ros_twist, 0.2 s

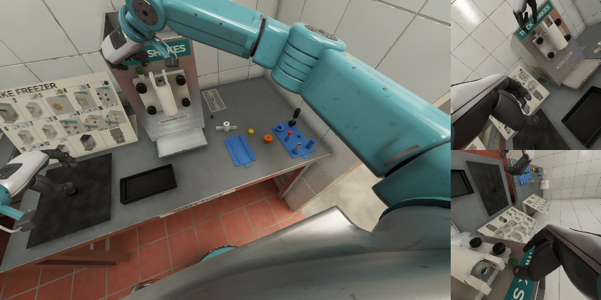R 654 53 1099, 68 -6 -73, 5 100 -4, 22, tips 15 21 124, 16 72 125, 7 44 74. L 449 278 969, 31 -5 -95, -94 16 -31, 36, tips 16 -21 124, 24 -72 125, 6 -72 125. Base. Camera 138 -25 1344, 53 -20 -82, -35 -94 0

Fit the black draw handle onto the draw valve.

right_twist: {linear: {x: -0.100, y: -0.129, z: 0.077}, angular: {x: 0.14, y: 0.12, z: -0.35}}
right_gripper: {position: 0.022}
right_thumb: {thumb_x: 0.000, thumb_y: 0.000, thumb_z: 0.000}
right_index: {index_x: 0.000, index_y: 0.000, index_z: 0.000}
right_middle: {middle_x: 0.000, middle_y: 0.000, middle_z: 0.000}
left_twist: {linear: {x: 0.000, y: 0.000, z: 0.000}, angular: {x: 0.00, y: 0.00, z: 0.00}}
left_gripper: {position: 0.036}
left_thumb: {thumb_x: 0.000, thumb_y: 0.000, thumb_z: 0.000}
left_index: {index_x: 0.000, index_y: 0.000, index_z: 0.000}
left_middle: {middle_x: 0.000, middle_y: 0.000, middle_z: 0.000}
cmd_vel: {linear: {x: 0.000, y: 0.000}, angular: {z: 0.00}}
